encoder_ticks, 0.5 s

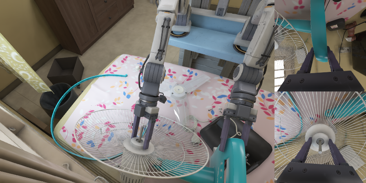R joints -13 45 73 -9 16 42, 969 -39 867, 71 11 -70, 21 91 36, 57. L joints 1 25 119 15 -31 -8, 871 228 908, 90 15 -40, -17 99 -2, 39. Torso joints 538. Camera 1110 114 1434, -45 -39 -80, -52 85 -12
1903,2562,2884,1942,2228,2526,57,2060,2335,3400,2214,1697,1956,39,538

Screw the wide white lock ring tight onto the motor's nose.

1904,2562,2887,1946,2219,3282,52,2054,2338,3396,2252,1694,1926,32,539
